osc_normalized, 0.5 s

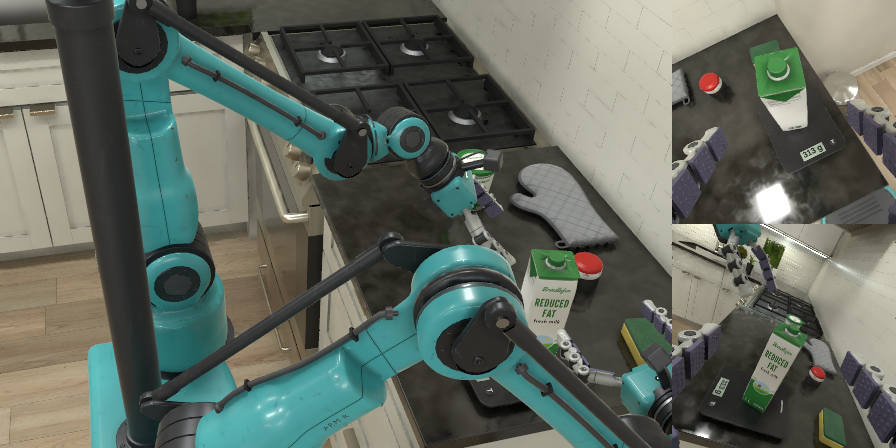R 597 -62 305, -1 100 -7, 98 2 20, 116. L 547 151 288, 67 -19 -72, -28 -96 0, 116. Camera 6 -713 1080, 23 75 -62, 97 -26 4

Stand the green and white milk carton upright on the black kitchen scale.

done
